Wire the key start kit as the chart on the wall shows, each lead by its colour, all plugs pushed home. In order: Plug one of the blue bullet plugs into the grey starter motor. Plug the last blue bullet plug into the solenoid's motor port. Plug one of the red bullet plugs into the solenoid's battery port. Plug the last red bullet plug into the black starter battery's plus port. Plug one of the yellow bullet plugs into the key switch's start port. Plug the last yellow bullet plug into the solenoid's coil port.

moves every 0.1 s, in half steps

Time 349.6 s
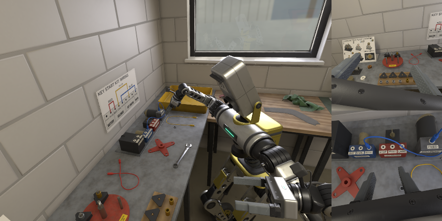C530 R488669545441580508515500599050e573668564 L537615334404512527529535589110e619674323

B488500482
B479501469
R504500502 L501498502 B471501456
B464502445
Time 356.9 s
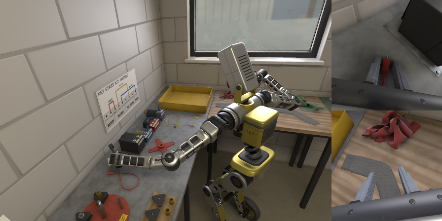C530 R659669613485580558597500525050e709668541 L410708467480569569596500527027e492666418

hold
L500500500500498500473
hold
L500500500500500500500
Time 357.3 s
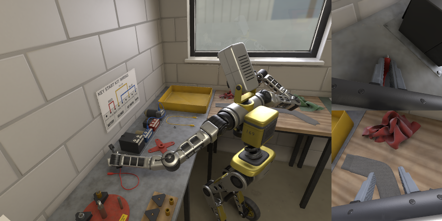C530 R659669613485580558597500525050e709668541 L410708467480569569596500528012e493666418

hold
L500498500
L500486500
L500470500
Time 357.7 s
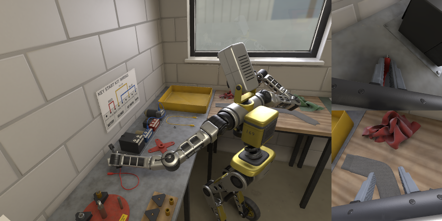C530 R659669613485580558597500525050e709668541 L410707467480569569596500528012e493666418

L502450496
L503440493
L501458494
hold
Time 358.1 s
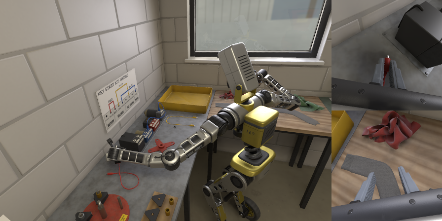C530 R659669613485580558597500525050e709668541 L410697466480570569596500528012e493661415

L500500500
L500500500
L501496502499502503500
L507482507497506509500
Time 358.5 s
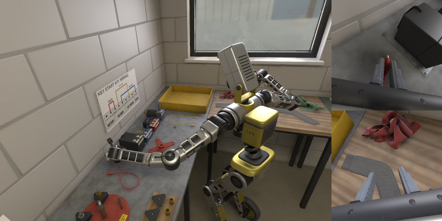C530 R659669613485580558597500525050e709668541 L411696467479569569596502527012e493660415

L516466513492514517500
L526456521487526530500
L531454525481536544500
L532458527478542550500
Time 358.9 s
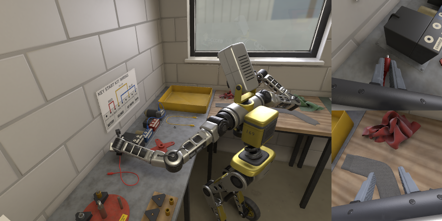C530 R659669613485580558597500525050e709668541 L415688471476571566597524510012e496657409

L532462527478544550500
L533466528475544550500
L534470530474544548500
L537476531474544548500
